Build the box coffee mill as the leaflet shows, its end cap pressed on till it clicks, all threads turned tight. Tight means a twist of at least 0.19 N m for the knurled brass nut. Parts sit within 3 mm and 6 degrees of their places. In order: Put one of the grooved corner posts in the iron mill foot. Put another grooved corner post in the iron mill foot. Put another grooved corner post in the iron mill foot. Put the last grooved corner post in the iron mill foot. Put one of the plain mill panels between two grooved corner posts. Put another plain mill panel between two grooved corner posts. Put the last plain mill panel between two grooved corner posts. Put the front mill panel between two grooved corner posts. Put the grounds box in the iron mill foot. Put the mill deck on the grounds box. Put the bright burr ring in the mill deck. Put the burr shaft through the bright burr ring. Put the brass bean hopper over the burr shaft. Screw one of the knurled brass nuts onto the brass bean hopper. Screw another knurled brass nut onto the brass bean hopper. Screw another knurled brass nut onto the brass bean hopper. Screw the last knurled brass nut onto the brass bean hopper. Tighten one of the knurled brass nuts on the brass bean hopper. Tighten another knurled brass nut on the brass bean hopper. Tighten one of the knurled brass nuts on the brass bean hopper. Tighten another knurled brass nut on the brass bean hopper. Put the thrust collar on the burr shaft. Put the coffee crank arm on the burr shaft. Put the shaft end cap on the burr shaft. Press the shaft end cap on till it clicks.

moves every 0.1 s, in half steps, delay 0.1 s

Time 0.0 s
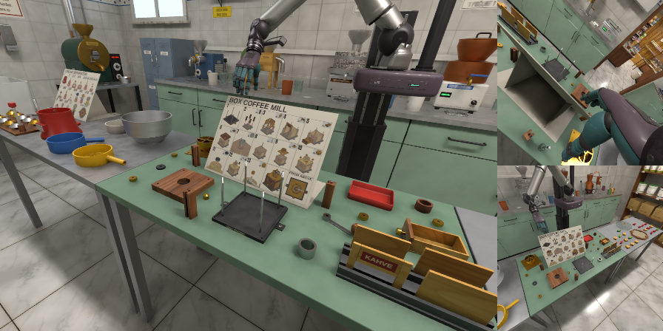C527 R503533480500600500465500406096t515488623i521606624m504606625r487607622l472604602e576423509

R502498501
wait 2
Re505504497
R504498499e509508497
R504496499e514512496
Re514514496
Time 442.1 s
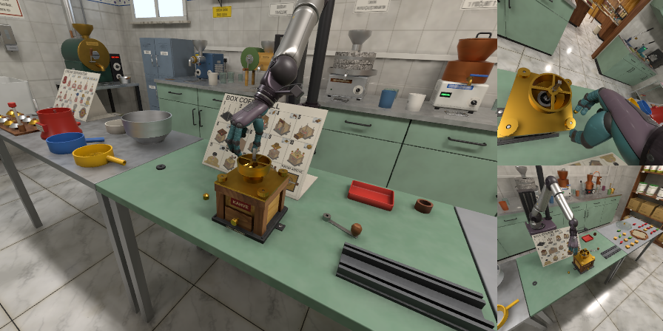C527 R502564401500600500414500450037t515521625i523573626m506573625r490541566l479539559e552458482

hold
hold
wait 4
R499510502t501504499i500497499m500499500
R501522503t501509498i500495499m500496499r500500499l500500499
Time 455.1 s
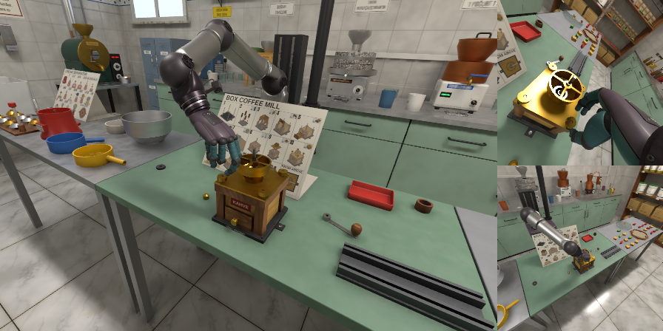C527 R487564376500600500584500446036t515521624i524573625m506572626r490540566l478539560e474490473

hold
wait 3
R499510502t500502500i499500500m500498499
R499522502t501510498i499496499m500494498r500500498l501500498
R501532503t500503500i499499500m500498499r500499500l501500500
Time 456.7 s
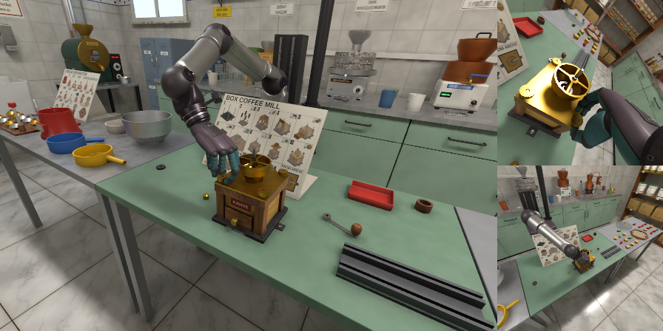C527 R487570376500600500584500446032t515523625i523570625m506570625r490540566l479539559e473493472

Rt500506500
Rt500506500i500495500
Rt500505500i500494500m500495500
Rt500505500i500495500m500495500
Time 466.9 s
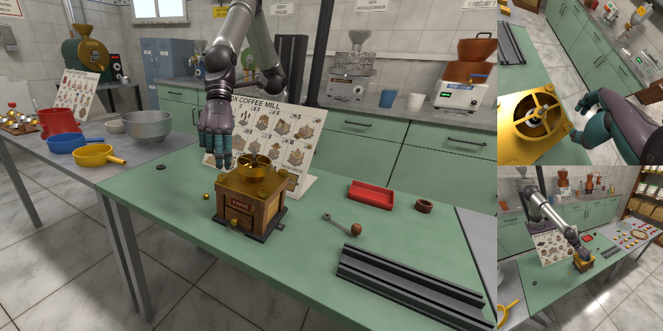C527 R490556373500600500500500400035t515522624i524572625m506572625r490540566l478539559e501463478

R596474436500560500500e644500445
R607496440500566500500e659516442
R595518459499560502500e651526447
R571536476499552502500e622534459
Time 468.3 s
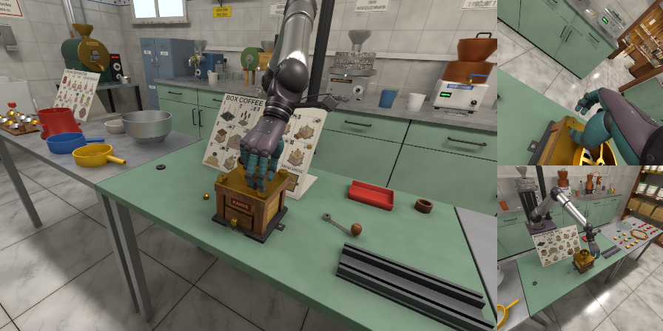C527 R513564361500600500446500416036t515522624i524572625m506573625r490540566l478539559e539471463

hold
hold
hold
R497498503
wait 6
R499508502t500502500i499499500m500499500
R501520503t501510499i499495500m500495499r500500498l500501499
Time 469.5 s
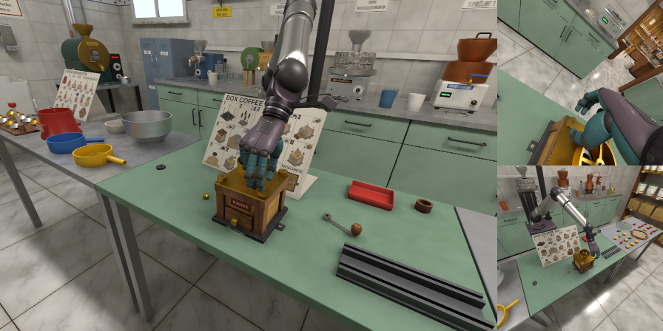C527 R513564361500600500446500416036t515522624i524572625m506573625r490540566l478539559e538471463

R501532503t500504500i500498500m500498500r500500499l501500500
R501532504t501512498i500494499m500494499r500500498l501500499
R499522504t499496501i500501500m500501501r500500501l500500501
Rl500500501
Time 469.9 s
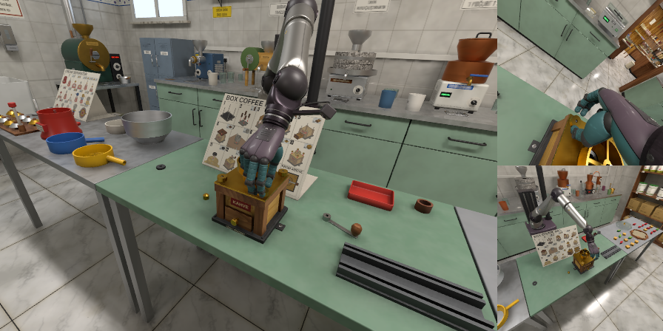C527 R513569361500600500446500416023t516530623i524568625m506568625r490540565l479539558e539473462

Rt499493501m500502501
Rt500497500
hold
Rt500506500i500496500m500494500
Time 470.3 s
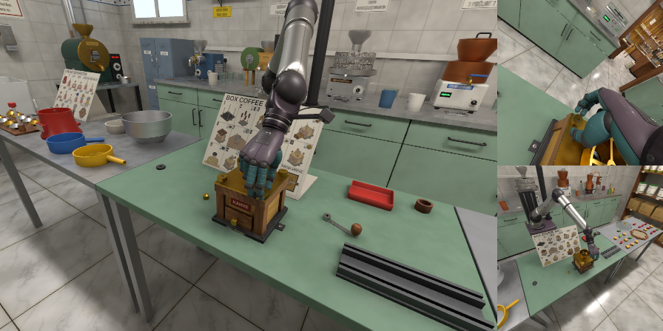C527 R513570361500600500446500416031t515524624i523570625m506570626r490540566l479539559e539473461

Rt500505500
Ri500496500m500494499
Rt500504500i500496500m500494499
Rt500504500i500496500m500499500
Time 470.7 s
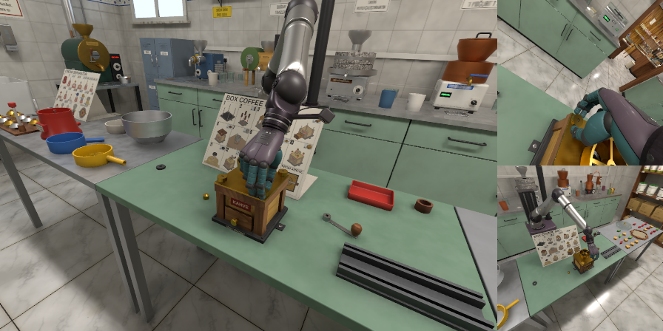C527 R513570361500600500446500416022t515528624i523565625m506564625r490540566l479539559e539473461

Rt500499500i500496500
hold
Rt501512497i499495499m499493498r500500499l500500499
Rt502523493i499490497m499488495r500500497l501500497
Rt502523492i499490496
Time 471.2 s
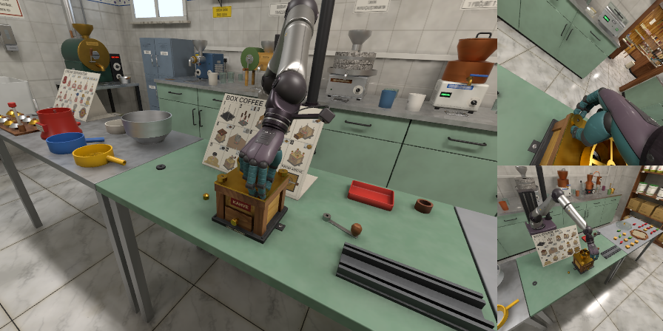C527 R513570361500600500446500416019t515529624i523563626m506563626r490540566l479539559e539473461

Ri499489496m500489495r500500497
Ri498489496r500500497l501500497
R499498502t501521493
Rt501523492m500488495r500500497
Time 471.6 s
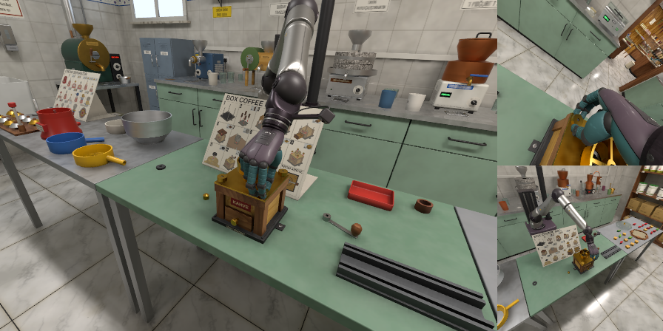C527 R513570361500600500446500416017t515531624i524562625m506562625r490540561l479539555e539473461

R499498502498504499500t502526491i498487496m499487495r500500497l500500498
R499498502498524499500t502529489i498486495m499486494l500500498
R499498502500546500500t503530488i498485495m499485494r500501497l500501498
R499498502500564500500m500485493
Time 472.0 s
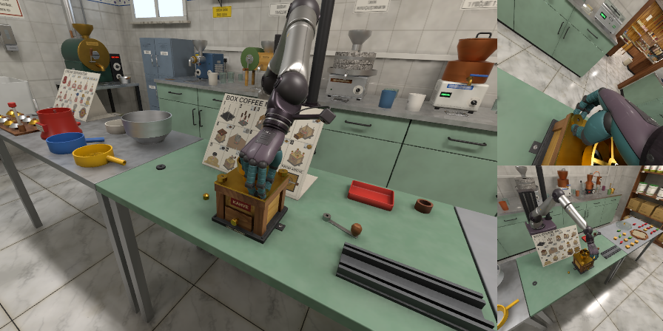C527 R513570361500600500436500423016t514531624i524561625m506562625r490540558l479539553e544475461

R499498502500570500500l500501499
R499498504500570500500
R499498504500570500500t509530488i497488495r499501499l500501499
R498498506500570500500
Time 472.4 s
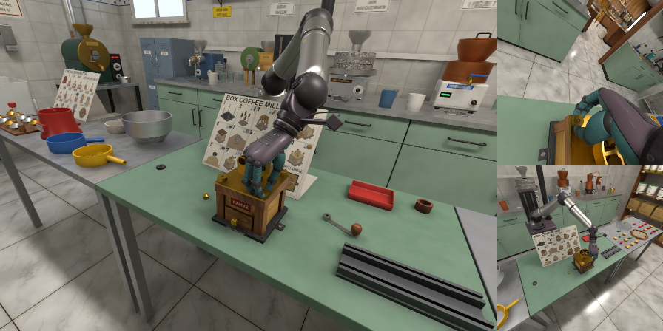C527 R513570361500600500410500456015t508532623i525559625m507563626r490541557l479541552e553484457

R498498506500566500500t513530488m498482492
R498498506502536501500r500502499l500501500
R498498506502504501500
R498498506500488500500t515530487m499482491
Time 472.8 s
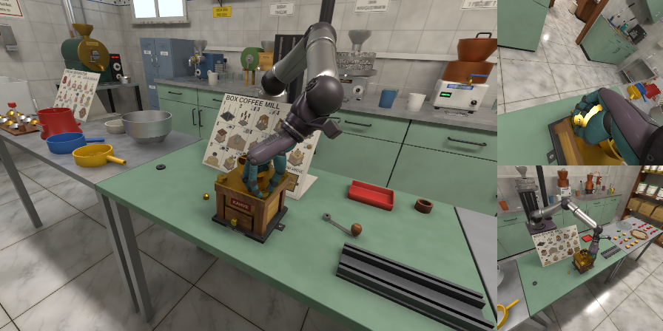C527 R513571361500600500402500480014t508532623i525559624m506563626r490543556l478542551e554490453

hold
Rt515530488i496487495m499483492
hold
Rt515530487i495486494
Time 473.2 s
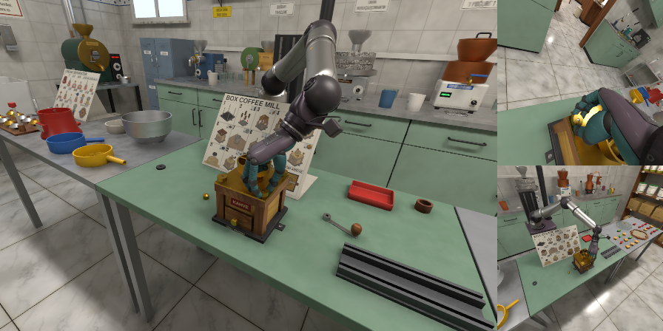C527 R513570361500600499403500475014t510532624i526560625m506562625r490543556l478542551e554489454

R499498504500494500500t512523492i497489496m500488494
R497498501500460500500t504508498i499496499m501496498
R497496501500420500500t500499500i501501500m501501500
R499496502500390500500t500497500i500503500m500504500
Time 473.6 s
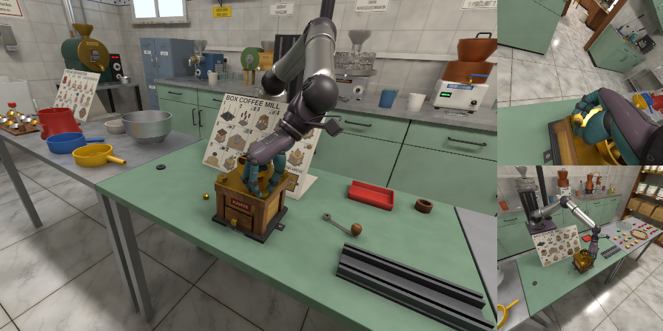C527 R513570361500600500410500456017t511530624i526561625m506562625r490543556l478542551e553484456

R501498503500386500500t499496499i500505500m500506500
R501498504498418499500t501496500i500507500m500506500r500498503l501498502
R501496503498458499500t503497500i499506500m500503500r500497504l500499503
Ri498502501r500499505l501498506
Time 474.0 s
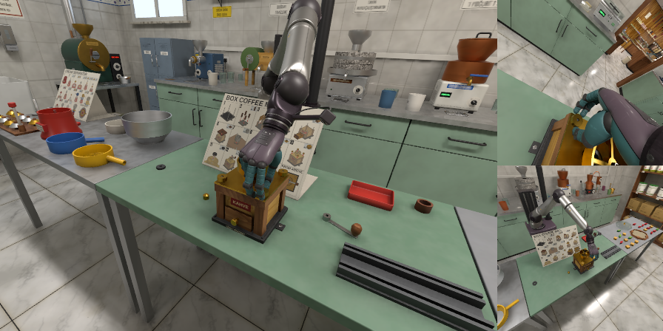C527 R512571362500600500445500417028t512525624i526568625m506569625r490541558l478541553e540473461

Rt503500501r500499503l500499504
Ri499499500r500500502
Rt501505500i500494500m500495500r500499505l500499504
Rt501506500i500494500
